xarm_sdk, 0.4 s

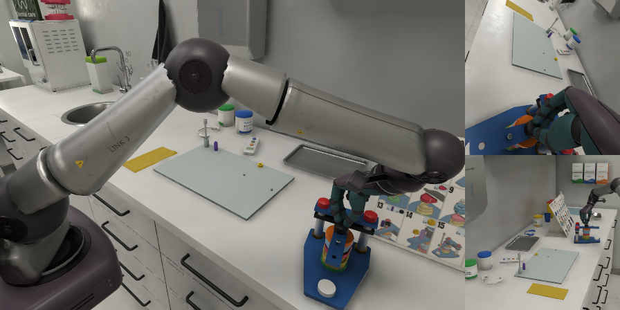R 497 -378 148, 0 0 -100, 51 86 0, 3, tips 15 38 125, 24 56 125, 6 56 126, -10 40 66, -21 39 60. Base. Camera -4 -484 549, 68 56 -48, 63 -77 -1
arm.set_servo_cartesian([496.8, -378.1, 147.9, 180.0, 0.3, 149.1])
arm.set_gripper_position(27)
arm.move_thumb(14.8, 37.9, 124.7)
arm.move_index(23.9, 55.9, 125.2)
arm.move_middle(6.0, 55.8, 125.5)
arm.move_ring(-9.6, 40.2, 66.1)
arm.move_little(-21.1, 38.8, 59.7)
base.move(0.0, 0.0, 0.0)

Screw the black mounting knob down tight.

arm.set_servo_cartesian([494.4, -377.9, 141.0, 180.1, 0.0, 112.9])
arm.set_gripper_position(30)
arm.move_thumb(14.8, 37.6, 124.8)
arm.move_index(24.0, 56.1, 125.2)
arm.move_middle(6.0, 56.0, 125.6)
arm.move_ring(-9.6, 40.2, 66.3)
arm.move_little(-20.7, 39.0, 59.7)
